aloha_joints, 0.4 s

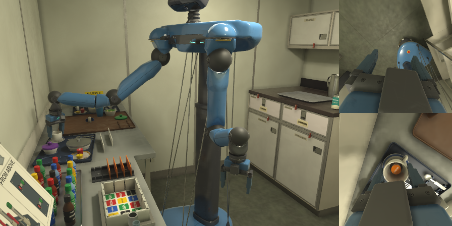R joints 27 45 55 -7 -94 47, 629 -524 936, 4 -17 -99, -97 -26 0, 65. L joints 55 -8 121 0 -113 -35, 247 453 866, 0 0 -100, 34 -94 0, 94. Torso joints 700. Base. Camera 1083 988 1445, -64 -72 -26, -75 67 -1
[0.960, -0.148, 2.117, 0.000, -1.971, -0.611, 1.00, 0.466, 0.794, 0.958, -0.130, -1.636, 0.827, 0.69, 0.700, 0.000, 0.000, 0.000]

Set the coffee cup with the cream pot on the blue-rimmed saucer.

[0.960, -0.148, 2.117, 0.000, -1.971, -0.611, 1.00, 0.466, 0.797, 0.948, -0.130, -1.630, 0.828, 0.85, 0.700, 0.000, 0.000, 0.000]
